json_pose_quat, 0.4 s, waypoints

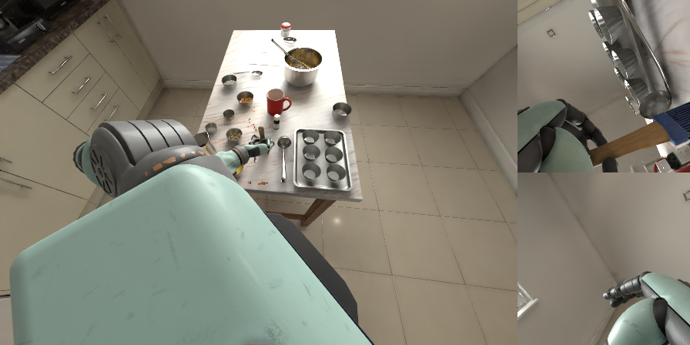R 495 54 1396, 50 83 -25, 85 -53 -8, 81, tips 13 -10 103, 18 89 104, 3 90 105. L 307 371 917, 72 62 -31, -68 72 -12, 5, tips 14 -26 90, 15 -51 92, 5 -37 54. Head 52 60. Camera 64 53 1416, 25 39 -89, 78 -62 -5
{"right": {"position": [0.495, 0.054, 1.396], "rotation": [0.323, -0.704, -0.363, -0.519], "gripper": 0.081, "thumb": [0.013, -0.010, 0.103], "index": [0.018, 0.089, 0.104], "middle": [0.003, 0.090, 0.105]}, "left": {"position": [0.307, 0.371, 0.917], "rotation": [0.564, -0.330, 0.738, 0.168], "gripper": 0.005, "thumb": [0.014, -0.026, 0.090], "index": [0.015, -0.051, 0.092], "middle": [0.005, -0.037, 0.054]}, "head": [0.900, 1.052]}

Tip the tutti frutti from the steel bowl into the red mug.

{"right": {"rotation": [0.323, -0.703, -0.361, -0.520]}, "left": {"position": [0.275, 0.336, 0.916], "rotation": [0.564, -0.334, 0.736, 0.170], "gripper": 0.000, "thumb": [0.016, -0.031, 0.089], "index": [0.016, -0.047, 0.090], "middle": [0.005, -0.037, 0.055]}, "head": [0.899, 1.050]}
